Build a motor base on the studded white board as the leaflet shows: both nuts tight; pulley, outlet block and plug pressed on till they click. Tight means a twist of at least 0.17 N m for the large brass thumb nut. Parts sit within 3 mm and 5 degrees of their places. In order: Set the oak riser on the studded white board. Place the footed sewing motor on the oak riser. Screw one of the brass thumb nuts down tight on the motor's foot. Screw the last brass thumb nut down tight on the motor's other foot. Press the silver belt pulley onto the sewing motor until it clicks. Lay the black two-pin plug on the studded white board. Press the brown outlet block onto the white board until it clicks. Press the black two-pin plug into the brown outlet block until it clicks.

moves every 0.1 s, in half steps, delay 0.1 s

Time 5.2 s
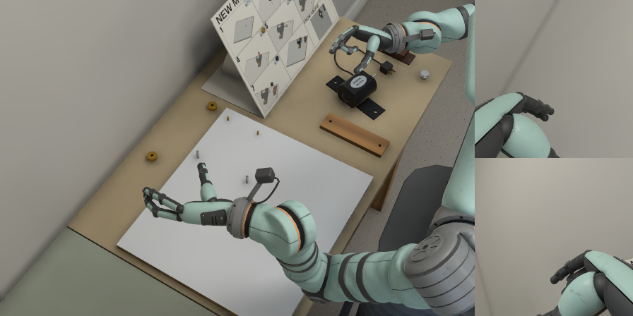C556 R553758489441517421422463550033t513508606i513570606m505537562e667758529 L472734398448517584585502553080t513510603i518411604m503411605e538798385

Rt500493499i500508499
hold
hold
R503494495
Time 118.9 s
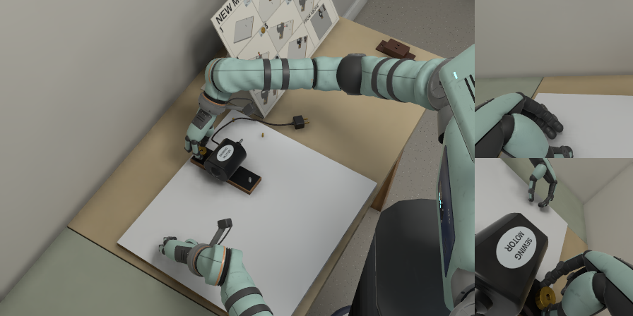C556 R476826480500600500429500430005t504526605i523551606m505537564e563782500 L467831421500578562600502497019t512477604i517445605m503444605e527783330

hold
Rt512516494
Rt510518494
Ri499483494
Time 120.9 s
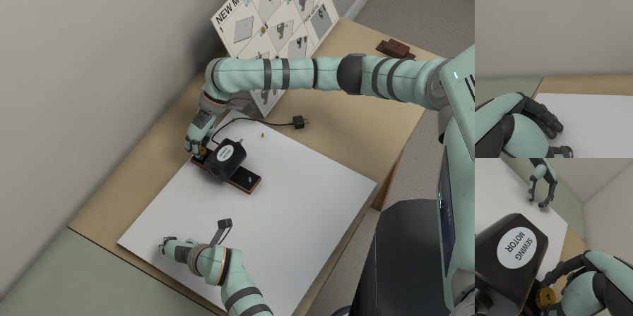C556 R476826480500600500429500430007t506525605i522552606m505537564e563782500 L467831421500578562600502497019t512477604i517445605m503444605e527783330

Rt511517494
hold
Rt508519493i498483494
R498500501t501500499i496501500
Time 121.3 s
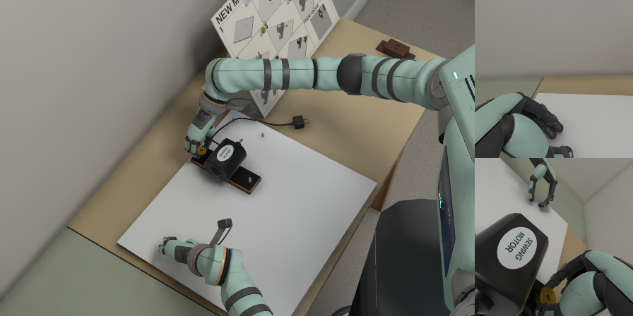C556 R476826480500600500429500430010t513523605i515554606m505537564e563782500 L467831421500578562600502497019t512477604i517445605m503444605e526783330

Rt500498499i498503499
Rt499496500i500504500
Rt498497500i502503500
Rt492499500i506501500
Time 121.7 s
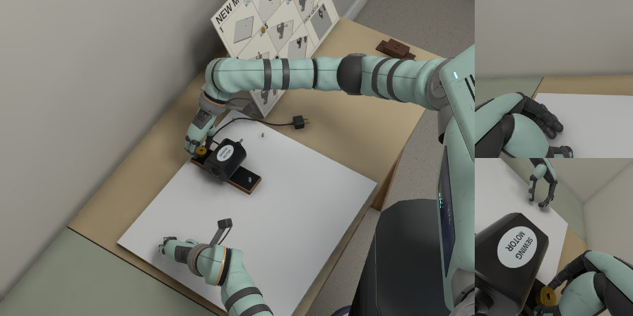C556 R476826480500600500429500430016t513519605i513558606m505537564e563782500 L467831421500578562600502497019t512477604i517445605m503444605e526783330

Rt488503500i511497500
Rt486506500i512494500
Rt492507500i508493500
Rt501510499i500490498
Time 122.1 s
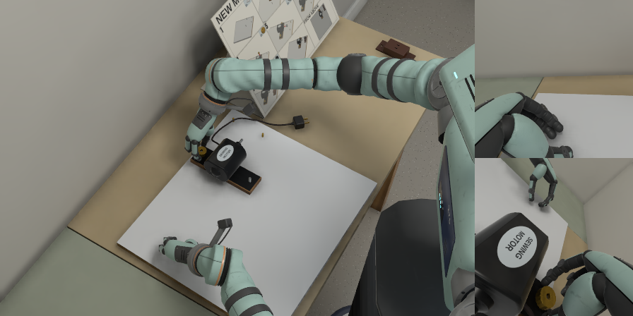C556 R476826480500600500429500430009t498523605i526553606m505537564e563782500 L467831421500578562600502497019t512477604i517445605m503444605e526783330

Rt510515498i493486496
Rt513516497i491483494
Rt514510498i493487495
hold
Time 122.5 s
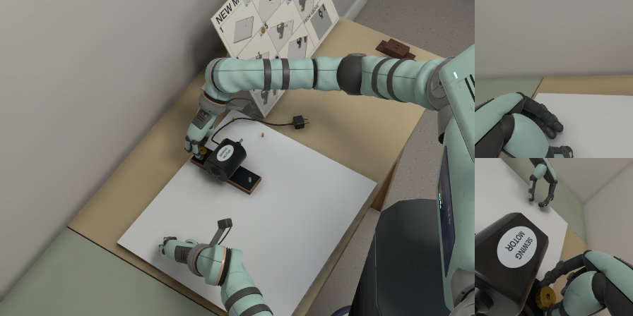C556 R476826480500600500429500430003t502528605i524550606m505537564e563782500 L467831421500578562600502497019t512477604i517445605m503444605e526783330

Rt513512497i494486494
Rt513513496
Rt513514495i494485493
Rt513515494i494485493
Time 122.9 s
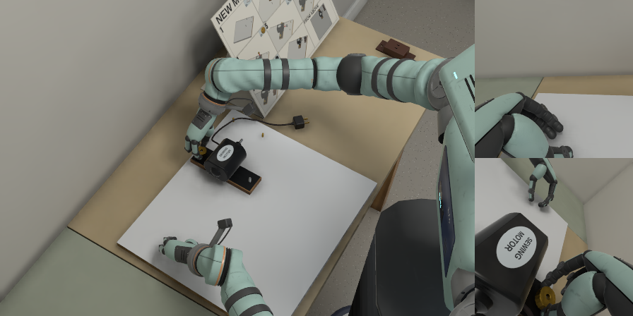C556 R476826480500600500429500430007t506525605i521552606m505537564e563782500 L467831421500578562600502497019t512477604i517445605m503444605e526783330

Rt512516494
Rt510518494
Ri499482494
Rt502499500i497501500
